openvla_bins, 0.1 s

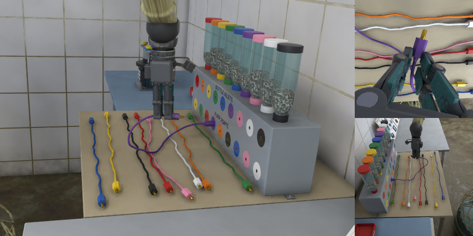R -38 -18 1169, 0 95 31, -12 31 -94, 17. Base. Camera 503, 5 -95 -32

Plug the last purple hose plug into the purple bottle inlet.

138 125 134 129 115 123 20 128 128 128
